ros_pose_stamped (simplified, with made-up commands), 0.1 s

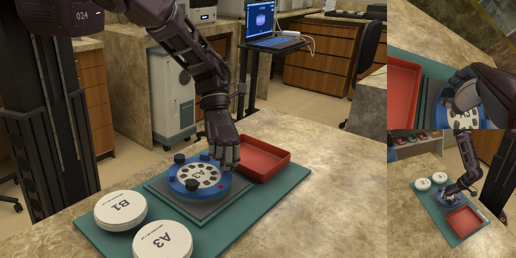R 550 -139 65, -1 1 -100, 61 -79 -1, 15, tips 14 24 104, 20 52 105, 3 52 104, -8 33 50, -18 33 45. Base. Camera 699 -678 427, -34 82 -45, 92 39 0
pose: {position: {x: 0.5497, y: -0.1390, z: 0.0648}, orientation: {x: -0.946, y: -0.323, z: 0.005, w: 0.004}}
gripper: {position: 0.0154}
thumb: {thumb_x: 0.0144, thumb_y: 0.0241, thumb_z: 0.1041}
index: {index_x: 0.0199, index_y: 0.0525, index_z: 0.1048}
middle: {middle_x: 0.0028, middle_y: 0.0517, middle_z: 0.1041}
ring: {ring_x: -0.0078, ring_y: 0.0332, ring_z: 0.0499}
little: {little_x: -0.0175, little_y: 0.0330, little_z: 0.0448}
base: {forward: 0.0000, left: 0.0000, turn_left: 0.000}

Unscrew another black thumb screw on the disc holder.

pose: {position: {x: 0.5498, y: -0.1405, z: 0.0651}, orientation: {x: -0.847, y: -0.531, z: 0.006, w: 0.004}}
gripper: {position: 0.0012}
thumb: {thumb_x: 0.0144, thumb_y: 0.0461, thumb_z: 0.0961}
index: {index_x: 0.0179, index_y: 0.0425, index_z: 0.1018}
middle: {middle_x: 0.0048, middle_y: 0.0447, middle_z: 0.1011}
ring: {ring_x: -0.0079, ring_y: 0.0333, ring_z: 0.0491}
little: {little_x: -0.0176, little_y: 0.0340, little_z: 0.0432}
base: {forward: 0.0001, left: 0.0000, turn_left: 0.000}
